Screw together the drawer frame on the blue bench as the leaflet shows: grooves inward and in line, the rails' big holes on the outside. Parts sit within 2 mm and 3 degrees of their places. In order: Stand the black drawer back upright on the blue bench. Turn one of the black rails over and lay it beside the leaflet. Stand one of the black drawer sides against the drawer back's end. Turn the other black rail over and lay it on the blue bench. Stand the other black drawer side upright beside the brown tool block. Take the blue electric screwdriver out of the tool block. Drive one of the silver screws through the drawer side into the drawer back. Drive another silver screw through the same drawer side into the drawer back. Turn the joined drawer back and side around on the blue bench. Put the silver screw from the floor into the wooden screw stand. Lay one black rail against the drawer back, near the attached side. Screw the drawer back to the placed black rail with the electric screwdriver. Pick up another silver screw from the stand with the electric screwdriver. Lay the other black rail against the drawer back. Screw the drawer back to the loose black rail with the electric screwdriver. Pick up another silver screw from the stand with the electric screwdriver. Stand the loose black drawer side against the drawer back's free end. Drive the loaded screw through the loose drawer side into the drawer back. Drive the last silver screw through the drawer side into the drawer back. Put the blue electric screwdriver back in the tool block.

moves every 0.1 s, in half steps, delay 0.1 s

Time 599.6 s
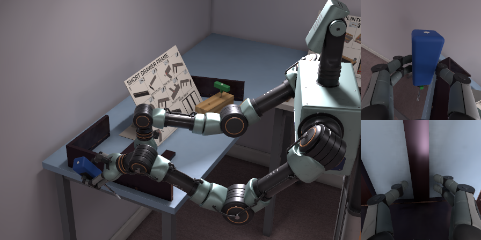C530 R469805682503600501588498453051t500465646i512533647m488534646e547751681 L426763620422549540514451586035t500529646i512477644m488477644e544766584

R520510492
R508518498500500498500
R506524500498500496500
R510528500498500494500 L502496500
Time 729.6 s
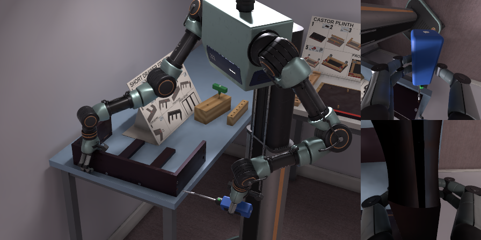C530 R412813692501600500455500411035t500473629i512526631m488526631e480734725 L547805625495591541459536416035t500529646i512477644m488477644e622731624

L488496504
hold
L494498502
hold
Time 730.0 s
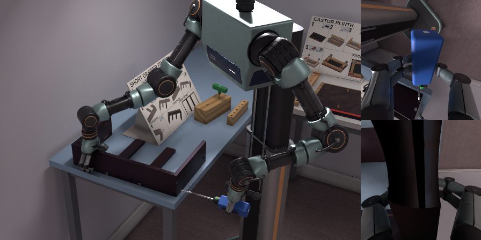C530 R412813692501600500455500411035t500473629i512526631m488526631e480734725 L545805625495591541459536416035t500529646i512477644m488477644e621733626

hold
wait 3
L492498502
L488498502
hold
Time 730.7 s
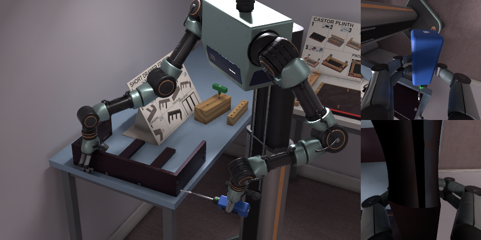C530 R412813692500600500455500411035t500473629i512526631m488526631e480734725 L545805625495591541459536416035t500529646i512477644m488477644e620733626

hold
hold
L496496502
L494494504
L492492504
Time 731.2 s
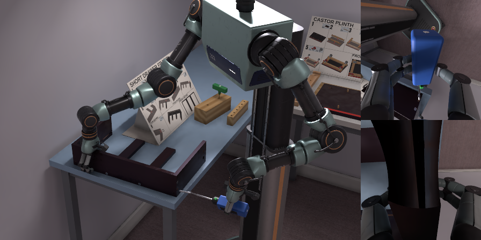C530 R412813692500600500455500411035t500473629i512526631m488526631e480734725 L544805625495591541459536416035t500529646i512477644m488477644e620733626

L490492506
hold
L490496504
L490498504
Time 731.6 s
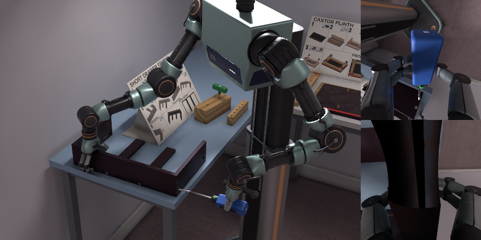C530 R412813692500600500455500411035t500473629i512526631m488526631e480734725 L544804626495591541459536416035t500529646i512477644m488477644e619734627

L490498504
L490498504
hold
L492498504
